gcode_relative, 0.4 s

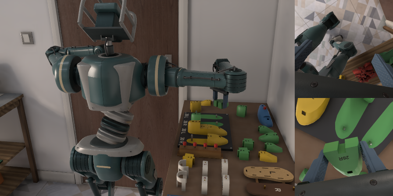R 269 -490 129, 1 0 -100, 73 68 0, 57. L 250 120 202, 0 -1 -100, 70 -71 1, 110. Base. Camera -1173 -423 716, 91 20 -36, 20 -98 -4

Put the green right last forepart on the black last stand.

T1 G91 G1 X-12.1 Y28.3 Z-8.5 A-0.1 B0.2 C-34.2 S47.4
